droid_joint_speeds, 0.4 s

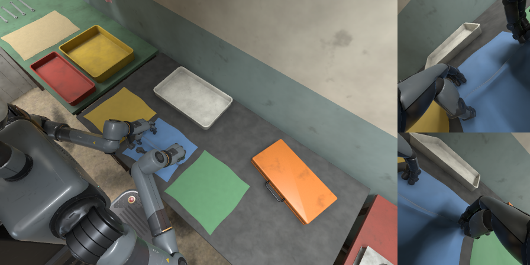R joints 4 41 -54 132 -7 -82 66, 411 -95 35, 1 0 -100, 100 0 1, 0, tips 18 50 119, 24 56 125, 6 52 122, -14 43 56. L joints 2 39 -55 130 -11 -81 66, 403 91 16, 1 0 -100, -100 -1 -1, 66, tips 16 -4 123, 27 -86 125, 6 -88 124, -13 -40 67. Torso joints 659. Base. Camera 194 -430 977, 36 32 -88, 67 -74 0

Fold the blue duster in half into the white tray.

[0.00, 0.00, 0.00, 0.00, 0.00, 0.00, 0.00, 1.00, 0.000, 0.000, 0.000, 0.000, 0.000, 0.000, 0.000, 0.000, 0.000, 0.000, 0.000, 0.000, 0.00, 0.00, 0.00, -0.01, 0.00, 0.00, 0.00, 0.50, -0.001, 0.010, 0.000, -0.002, 0.021, 0.000, 0.000, 0.009, 0.000, 0.000, 0.000, 0.000, 0.000, 0.000, 0.000, 0.000]
